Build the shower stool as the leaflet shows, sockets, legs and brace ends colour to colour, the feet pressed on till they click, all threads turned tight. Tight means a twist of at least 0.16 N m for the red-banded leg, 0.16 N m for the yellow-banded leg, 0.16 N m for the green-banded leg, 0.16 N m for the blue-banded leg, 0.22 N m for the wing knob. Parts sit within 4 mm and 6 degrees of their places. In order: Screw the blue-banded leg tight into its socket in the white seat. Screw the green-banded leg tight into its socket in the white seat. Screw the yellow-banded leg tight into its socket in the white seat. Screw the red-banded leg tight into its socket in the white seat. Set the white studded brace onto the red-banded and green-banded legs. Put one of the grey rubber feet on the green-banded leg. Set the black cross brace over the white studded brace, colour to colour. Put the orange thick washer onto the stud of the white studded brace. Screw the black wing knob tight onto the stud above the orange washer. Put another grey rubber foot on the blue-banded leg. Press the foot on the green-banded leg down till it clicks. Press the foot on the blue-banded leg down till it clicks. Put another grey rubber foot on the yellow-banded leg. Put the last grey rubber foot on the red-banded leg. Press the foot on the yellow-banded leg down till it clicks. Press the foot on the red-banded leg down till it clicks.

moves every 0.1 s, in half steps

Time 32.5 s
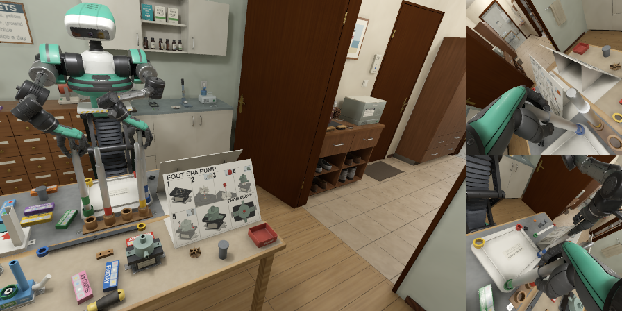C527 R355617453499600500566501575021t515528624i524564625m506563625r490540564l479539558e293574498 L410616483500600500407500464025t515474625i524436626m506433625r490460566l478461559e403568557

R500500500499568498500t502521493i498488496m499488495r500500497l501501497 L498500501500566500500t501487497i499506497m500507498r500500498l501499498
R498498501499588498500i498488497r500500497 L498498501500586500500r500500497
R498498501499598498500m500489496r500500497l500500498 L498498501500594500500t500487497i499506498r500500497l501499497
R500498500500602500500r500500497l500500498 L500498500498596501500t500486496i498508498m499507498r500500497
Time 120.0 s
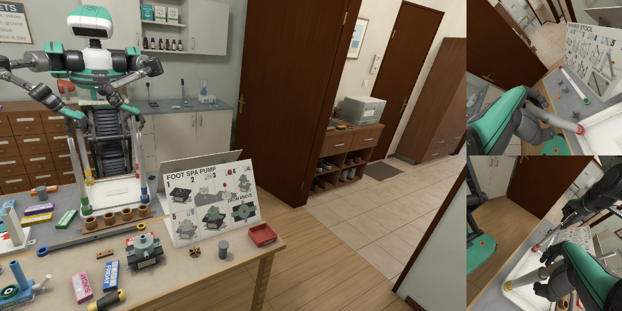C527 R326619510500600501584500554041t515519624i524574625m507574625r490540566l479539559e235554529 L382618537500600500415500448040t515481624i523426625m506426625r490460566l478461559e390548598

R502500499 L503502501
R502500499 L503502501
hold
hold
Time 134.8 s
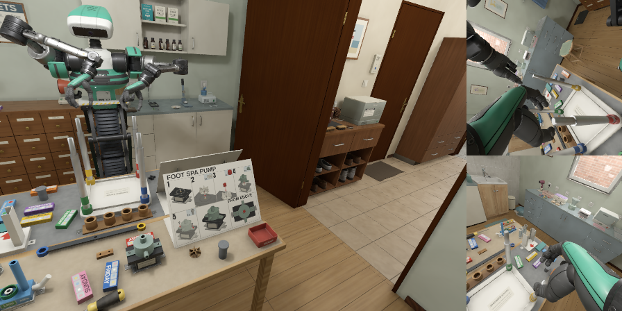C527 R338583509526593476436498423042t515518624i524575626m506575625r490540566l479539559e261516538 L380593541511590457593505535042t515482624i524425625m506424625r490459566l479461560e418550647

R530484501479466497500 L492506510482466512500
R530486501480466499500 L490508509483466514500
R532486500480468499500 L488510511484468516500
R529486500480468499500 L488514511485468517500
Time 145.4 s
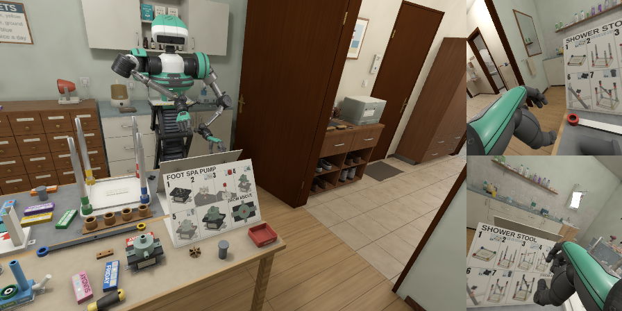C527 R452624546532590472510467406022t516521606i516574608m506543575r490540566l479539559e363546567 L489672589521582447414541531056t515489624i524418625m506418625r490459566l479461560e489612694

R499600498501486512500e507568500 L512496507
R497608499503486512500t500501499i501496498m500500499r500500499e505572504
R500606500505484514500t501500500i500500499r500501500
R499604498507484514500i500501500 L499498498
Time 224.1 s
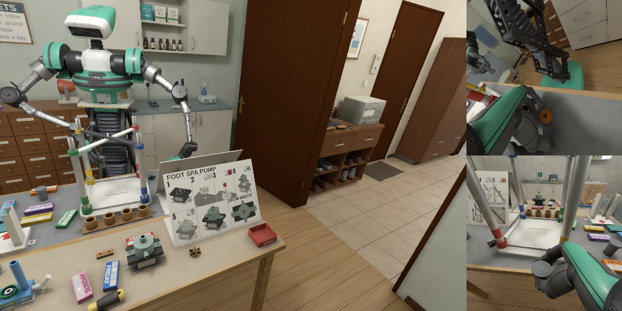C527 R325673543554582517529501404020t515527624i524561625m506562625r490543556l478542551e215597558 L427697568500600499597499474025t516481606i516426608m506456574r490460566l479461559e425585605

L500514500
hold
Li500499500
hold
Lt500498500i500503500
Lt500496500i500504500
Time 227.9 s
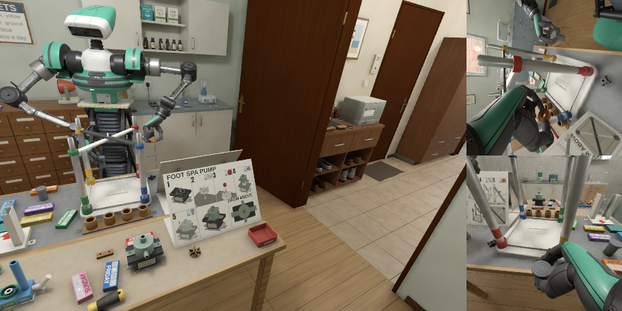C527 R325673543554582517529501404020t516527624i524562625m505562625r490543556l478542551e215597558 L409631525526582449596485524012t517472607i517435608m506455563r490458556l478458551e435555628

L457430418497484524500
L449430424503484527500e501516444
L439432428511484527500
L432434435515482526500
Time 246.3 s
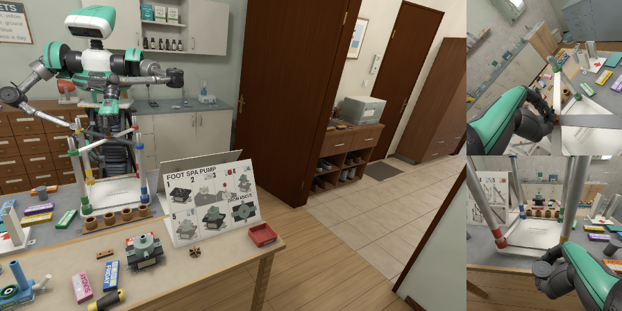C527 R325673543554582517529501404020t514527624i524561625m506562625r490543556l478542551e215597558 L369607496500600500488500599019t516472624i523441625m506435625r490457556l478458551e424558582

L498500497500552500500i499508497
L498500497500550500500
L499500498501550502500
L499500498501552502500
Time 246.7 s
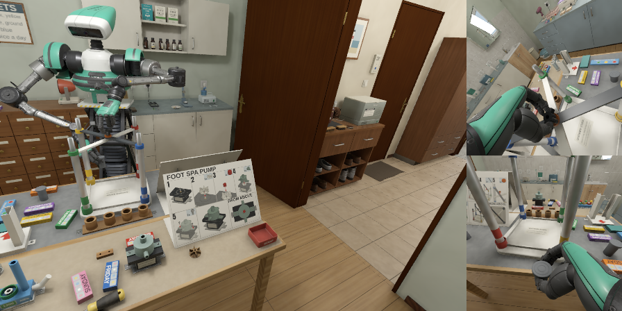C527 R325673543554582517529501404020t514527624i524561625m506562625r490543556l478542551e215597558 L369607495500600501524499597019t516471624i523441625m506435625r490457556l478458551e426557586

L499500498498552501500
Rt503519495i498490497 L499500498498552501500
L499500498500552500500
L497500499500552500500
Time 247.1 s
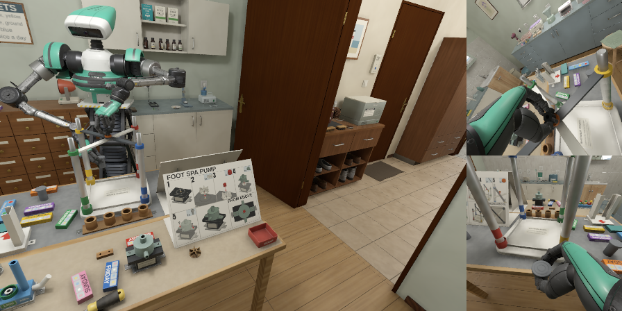C527 R325673543554582517529501404020t515527624i524562625m506562625r490543556l478542551e215597558 L369606495500600500557500582019t516471624i523441625m506435625r490457556l478458551e426558586

L497500499500552500500
L497500499500552500500
L497500499500552500500e485506478
L496500501500552500500
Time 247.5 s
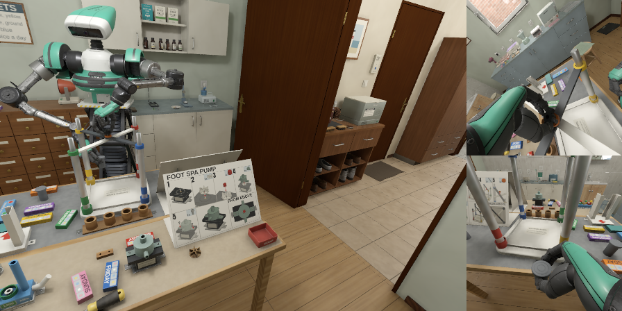C527 R325673543554582517529501404020t515527624i523562625m506562625r490543556l478542551e215597558 L368606495499600500583500556019t516471624i523441625m506435625r490457556l478458551e423560582

L497500499499552498500t499476491
L498502501499552498500
L498500501500552500500
L498500501500552500500
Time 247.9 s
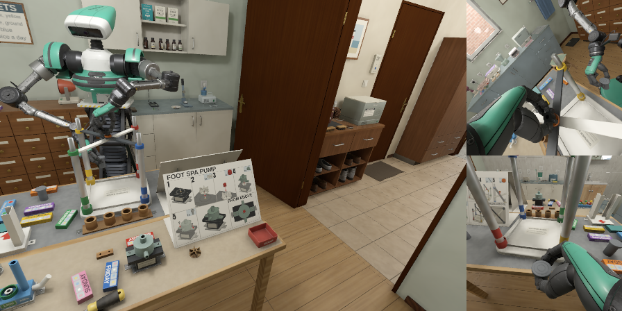C527 R325673543554582517529501404020t515527624i523562625m506562625r490543556l478542551e215597558 L367606495500600500597500522019t515471624i523441625m506434625r490457556l478458551e419562576

L497500499500552500500e468498464
L497502502500550500500
L497500502500550500500
L498500501499552498500
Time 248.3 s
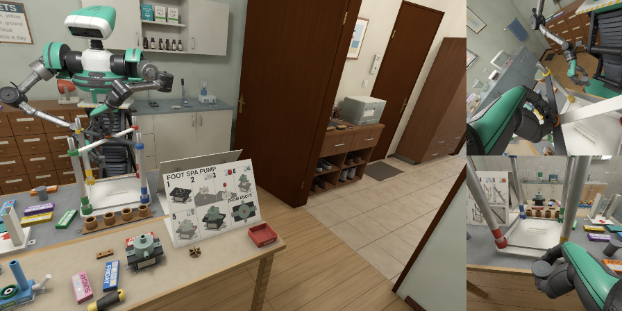C527 R325673543554582517529501404020t515527624i523562625m506562625r490543556l478542551e215597558 L367606495499600500600501491019t514471624i523441625m506434625r490457556l478458551e412562569

L498502501499552498500
L498500501501552497500
L499500503502552499500
L499500503500552500500
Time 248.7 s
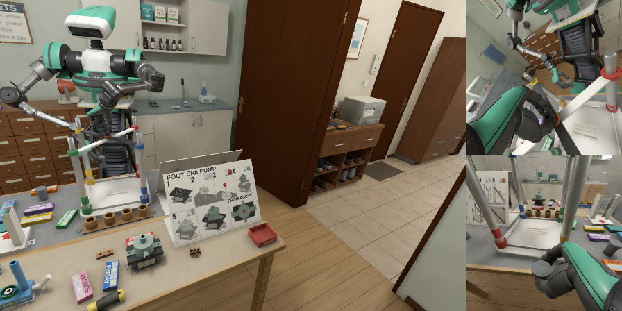C527 R325673543554582517529501404020t515527624i523562625m506562625r490543556l478542551e215597558 L367606496500600500589500455019t514471624i523441625m506434625r490457556l478458551e403561561

L499502503500550500500e455486470
L499502503499550498500
L499500503499552498500
L499500503499552498500
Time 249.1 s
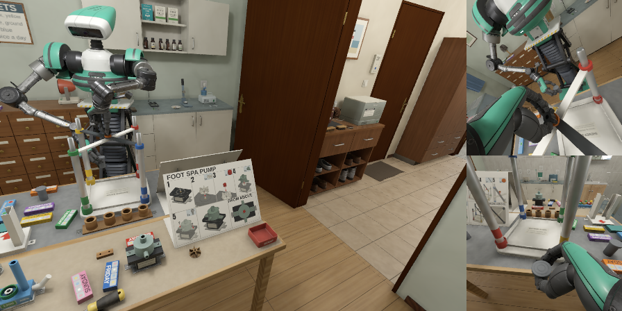C527 R325673543554582517529501404020t515527624i523562625m506562625r490543556l478542551e215597558 L367606496499600500564500423019t514471624i523441625m506434625r490457556l478458551e394559556

L499500503501548497500e459486482
L501500502501530497500
L500500500500512500500
L500500500500502500500
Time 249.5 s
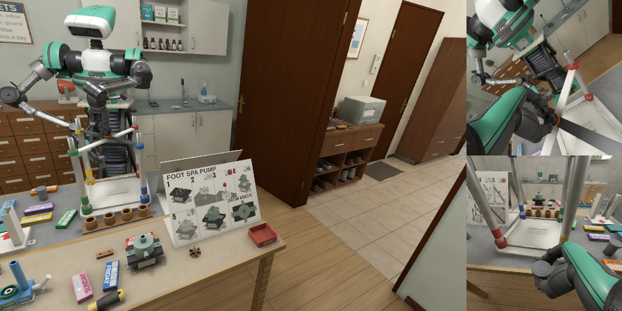C527 R325673542554582517529501404020t515527624i523562625m506562625r490543556l478542551e215597558 L367606496500600500549500413019t514471624i523441625m506434625r490457556l478458551e388557553

hold
Lt500482495i499506498m500512495
Lt500494499i500502500m500504499
Lt500501500i500499500m500499500
Li500499500m500499500
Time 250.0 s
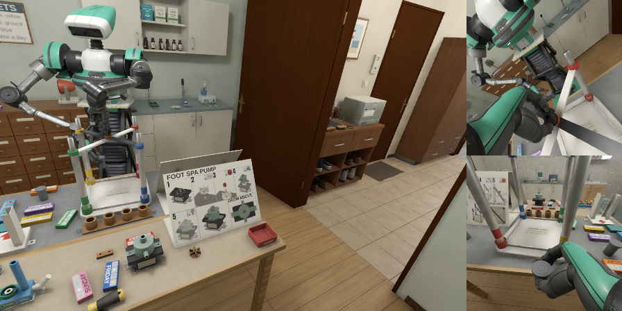C527 R325673543554582517529501404020t515527624i523562625m506562625r490543556l478542551e215597558 L367606496500600500549500413022t515473624i523440625m506433626r490457556l478458551e388557553

Lt500501500i500498500m500498500
Lt500501500i500497500m500498500
Lt500505500i500492500m500495500r500501501l500501501
Lt500511499i500486500m500490499r500501502l501503503
Lt500510500i500486500m500491500r500502506l500501504
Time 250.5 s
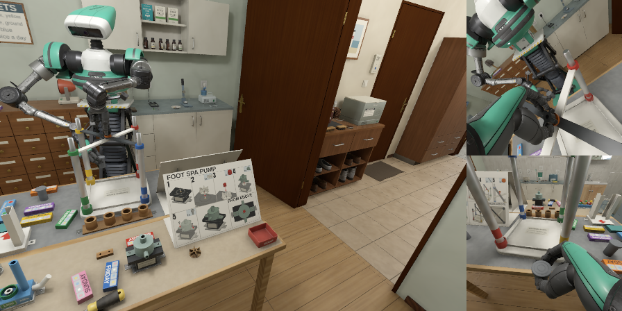C527 R325673542554582517529501404020t515527624i523562625m506562625r490543556l478542551e215597558 L367607496500600500549500413035t514479624i524431625m506427625r490458557l478460552e388557553

Lm500495500r500501504l501501503
Li500496500r500503504l501500505
Lt501500500r500501505
L500500500500496500500l500500504
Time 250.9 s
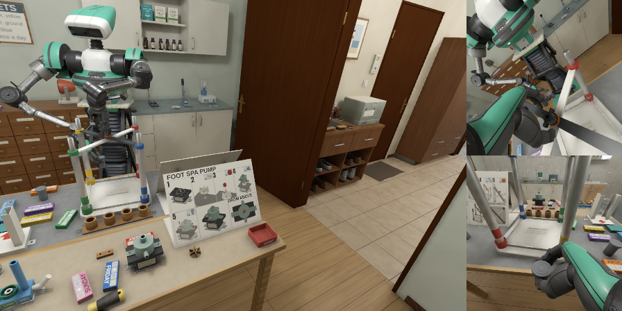C527 R325673542554582517529501404020t515527624i523562625m506562625r490543556l478542551e215597558 L367607496500600500549500413048t515485624i524422625m506422625r490461563l479461557e388557553

L501500502500478500500r500500502l500500502
L504500502500460500500r500500501
L507500503500448500500e553504525
L506500501501442502500
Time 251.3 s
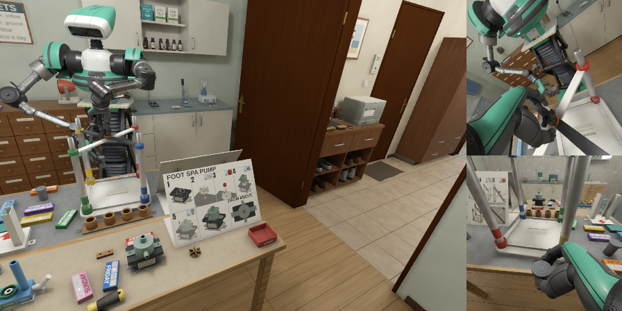C527 R325673542554582517529501404020t515527624i523562625m506562625r490543556l478542551e215597558 L367607497501600500568500427048t515485624i524422625m506422625r490460566l478461559e395558556

L504500499498424501500
L502500499498404501500
L500498500500394500500e592508575
L500498500501392502500
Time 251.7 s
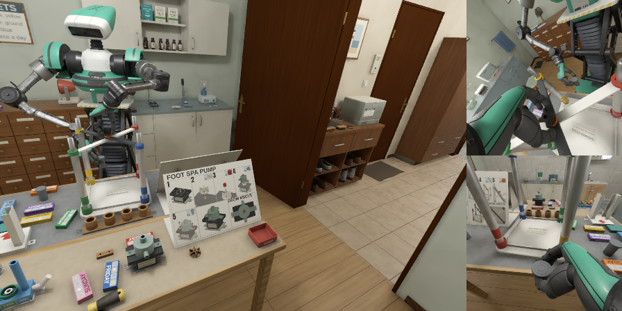C527 R325673542554582517529501404020t515527624i523562625m506562625r490543556l478542551e215597558 L368607496501600500598499481048t515485624i524422625m506422625r490460566l478461559e411560567

L500498500498390501500
L502498499498390501500e564488580
L500498500498396501500
L499498498498400501500
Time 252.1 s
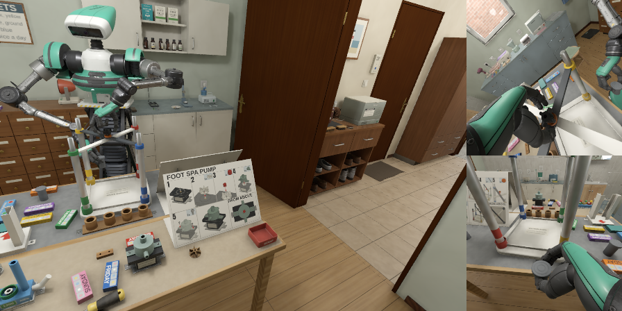C527 R325673543554582517529501404020t515527624i523562625m506562625r490543556l478542551e215597558 L368607496500600501584499554048t515485624i524422625m506422625r490460566l478461559e423558582

L499502498498402501500
L499498498498404501500
L500498500500402500500
L502498499500400500500
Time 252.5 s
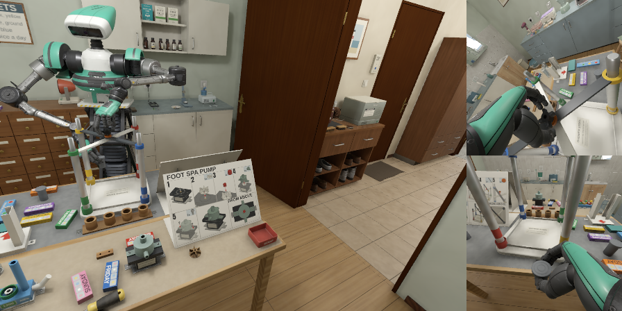C527 R325673543554582517529501404020t515527624i523562625m506562625r490543556l478542551e215597558 L368607496500600501531500595048t515485624i524422625m506422625r490460566l478461559e426555587

L502500499500396500500
L502500499500392500500
L502500499502390499500
L500500500502390499500e442500425
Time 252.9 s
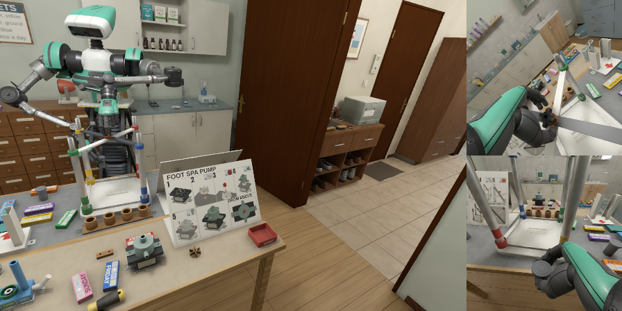C527 R325673543554582517529501404020t515527624i523562625m506562625r490543556l478542551e215597558 L368607496499600500458500591048t515485624i524422625m506422625r490460566l478461559e421556578

L500500500502390499500
L501500502503388498500e426502427
L499500503503388498500e423484432
L501502504503390498500e424458441
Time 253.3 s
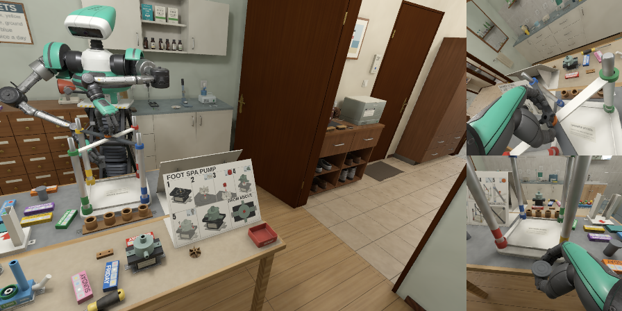C527 R325673542554582517529501404020t515527624i523562625m506562625r490543556l478542551e215597558 L369607496499600499410499544048t515485624i524422625m506422625r490460566l478461559e407556563

L501500504503390498500e421442447
Re499498498 L501498504504390499500e422444456
Re502500496 L499496503502410499500e435460469
L500496500500452500500
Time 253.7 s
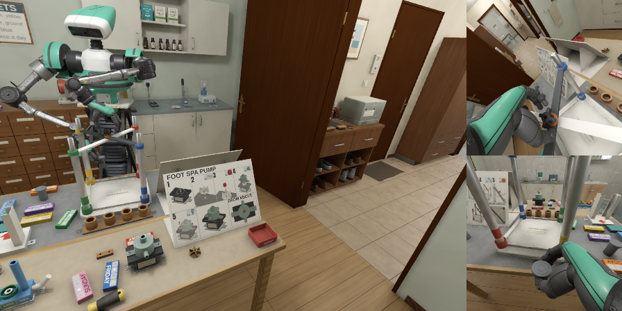C527 R325674543554582517529501404020t515527624i523562625m506562625r490543556l478542551e215597558 L369607497500600500407500463048t515485624i524422625m506422625r490460566l478461559e392545555

L500498500500486500500
hold
hold
Rt501518495i499490497m499492497 L500498500500506500500t500495500i500505500m500505500e502490503
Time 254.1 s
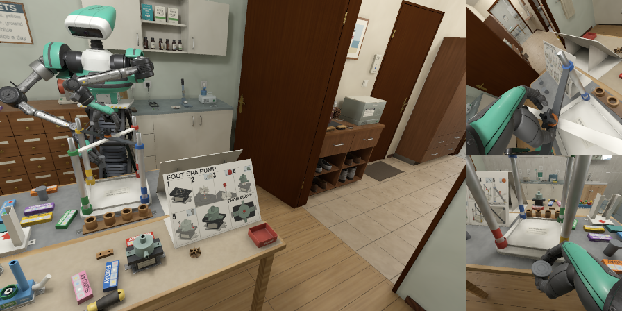C527 R325673543554582517529501404020t515527624i523562625m506562625r490543556l478542551e215597558 L369607497500600500410500457048t515485624i524422625m506422625r490460566l478461559e391545554

L499498498500510500500e502486503
L501498497500508500500i500504500m500505500e501490502
Lt500496500i500504500m500505500e500496500
Li500504500m500505500
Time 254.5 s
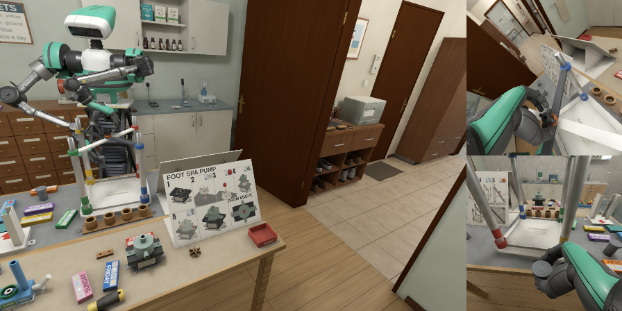C527 R325673542554582517529501404020t515527624i524562625m506562625r490543556l478542551e215597558 L369606496500600500408500462037t515479624i524428625m506428625r490460566l478461559e391543554

Lt500496500i500504500m500505500
Lt500496500i500504500m500505500
Lt500496500i500504500m500505500
Lt500496500i500504500m501500500
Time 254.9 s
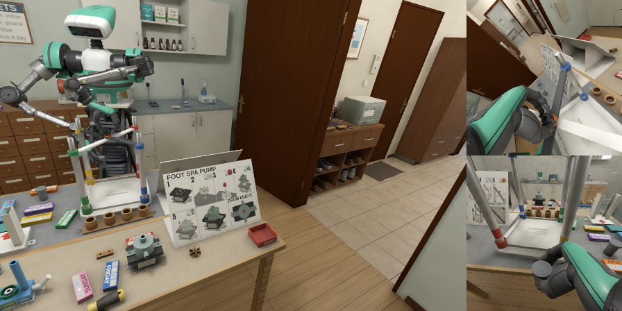C527 R325673543554582517529501404020t515527624i524562625m506563625r490543556l478542551e215597558 L369607496500600500408500462028t515475624i524433625m506433626r490460566l478461559e391543554

Lt500496500i500504500
L498500501t500495499i500502499m500504498
L498500501500508500500t501487496i499506498m499509497r500499498l501500498
L500500500500542500500t501487496r500500497
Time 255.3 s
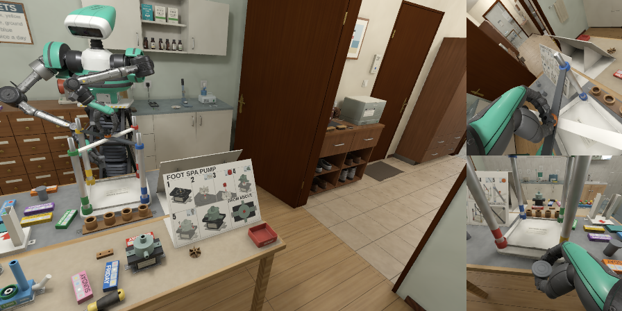C527 R325673543554582517529501404020t515527624i524562625m506563625r490543556l478542551e215597558 L369607496500600500407500463023t516473624i524434625m506435625r490460565l479461559e391543555

L502500499500582500500t500486496i499508498m500508498r500500497l501500497
L500498500500604500500t500485496i499509498r500500497e560468539
L500498500500608500500t500482495i499510497m500508497r500500497l501500498
L500498500500606500500t501479493i499511497m499509496r500500497l500500498
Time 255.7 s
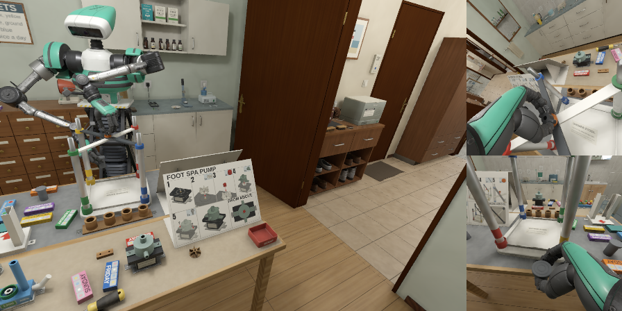C527 R325673543554582517529501404020t515527624i524562625m506563625r490543556l478542551e215597558 L369607496500600500404500527022t516472624i523435625m507436625r490460561l479461556e402538561

L499498498500606500500t501477492i499511496m499510495r500500497l500500498e568486558
L499500498498608501500l500500498
L497498499498608501500m499510496r500499498l500499498e570502571
L498498501500608500500i499511497r500499498l500499498
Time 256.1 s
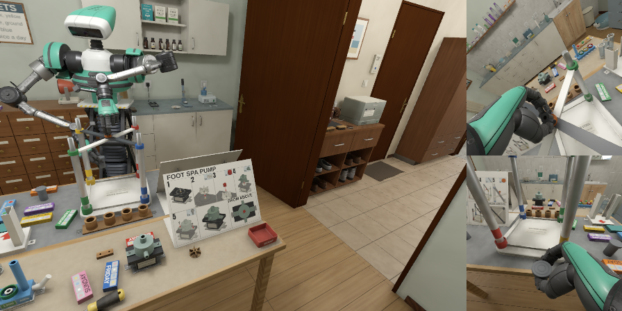C527 R325673542554582517529501404020t515527624i524562625m506563625r490543556l478542551e215597558 L368607496500600500458500591021t516471624i523435625m507436625r490460558l479460553e416537574

L500498500500606500500e550508563
L502500499499600503500
L502498499499592503500t500479493r499499499l500499499
L502498499499586503500
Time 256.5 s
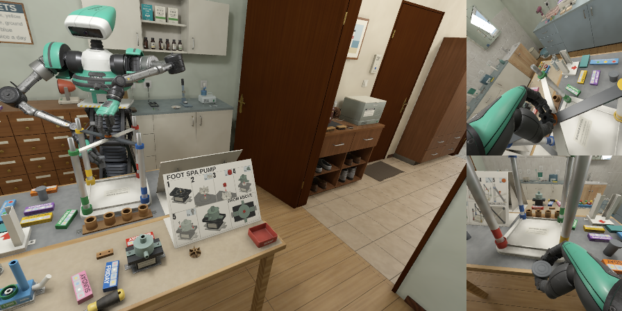C527 R325673543554582517529501404020t515527624i524562625m506563625r490543556l478542551e215597558 L368607496500600500519500598021t516471624i523435625m507436625r490459557l478459552e424539584

L501500497501582502500
L501500497501580502500r500498499e499514496
L500500500501584502500
L500498500501588502500
